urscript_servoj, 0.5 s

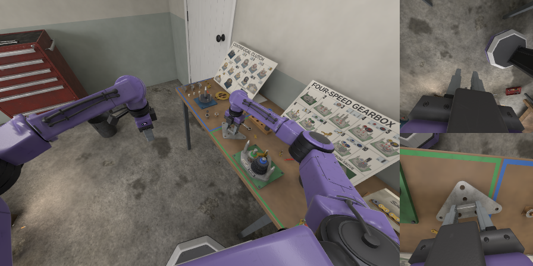R joints 70 40 108 62 -73 -105 -66, 621 -327 24, 0 0 -100, 88 48 0, 43. L joints 103 25 81 82 -44 -107 11, 551 83 178, 0 0 -100, -98 -19 0, 26. Torso joints 719. Base. Camera 126 -19 632, 64 -16 -75, -24 -97 0
servoj([1.2133, 0.7008, 1.8912, 1.0809, -1.2729, -1.8359, -1.1451]) # right
rq_move(137) # right
servoj([1.7912, 0.4439, 1.4207, 1.4360, -0.7710, -1.8714, 0.1928]) # left
rq_move(184) # left
set_torso([0.719])
set_base([0.000, 0.000, 0.0000])

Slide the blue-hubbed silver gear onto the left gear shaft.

servoj([1.2692, 0.8011, 1.9183, 1.2688, -1.1524, -1.9944, -0.9854]) # right
rq_move(165) # right
servoj([1.7916, 0.4454, 1.4205, 1.4397, -0.7721, -1.8703, 0.1944]) # left
set_base([0.000, 0.000, 0.0004])
